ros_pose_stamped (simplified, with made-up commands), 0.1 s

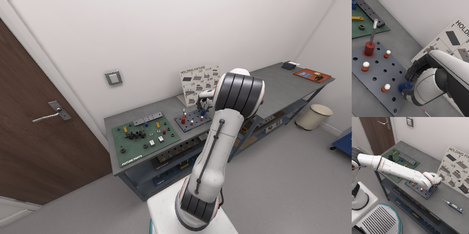R 508 -388 70, -1 -1 -100, 96 27 -1, 29, tips 21 41 177, 34 92 178, 9 92 178, -14 57 94, -30 55 84. Base. Head -28 45. Camera 13 116 658, 63 -34 -70, -47 -88 0
pose: {position: {x: 0.5081, y: -0.3885, z: 0.0701}, orientation: {x: 0.604, y: 0.797, z: -0.008, w: 0.001}}
gripper: {position: 0.0293}
thumb: {thumb_x: 0.0214, thumb_y: 0.0413, thumb_z: 0.1766}
index: {index_x: 0.0340, index_y: 0.0920, index_z: 0.1781}
middle: {middle_x: 0.0092, middle_y: 0.0917, middle_z: 0.1781}
ring: {ring_x: -0.0143, ring_y: 0.0570, ring_z: 0.0937}
little: {little_x: -0.0300, little_y: 0.0554, little_z: 0.0844}
base: {forward: 0.0000, left: 0.0000, turn_left: 0.000}
head: {pan: -0.493, tilt: 0.778}

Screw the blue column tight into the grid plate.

pose: {position: {x: 0.5074, y: -0.3894, z: 0.0691}, orientation: {x: 0.429, y: 0.903, z: 0.001, w: -0.003}}
gripper: {position: 0.0249}
thumb: {thumb_x: 0.0214, thumb_y: 0.0453, thumb_z: 0.1766}
index: {index_x: 0.0340, index_y: 0.0880, index_z: 0.1781}
middle: {middle_x: 0.0092, middle_y: 0.0877, middle_z: 0.1781}
ring: {ring_x: -0.0143, ring_y: 0.0570, ring_z: 0.0935}
little: {little_x: -0.0300, little_y: 0.0561, little_z: 0.0838}
head: {pan: -0.492, tilt: 0.778}
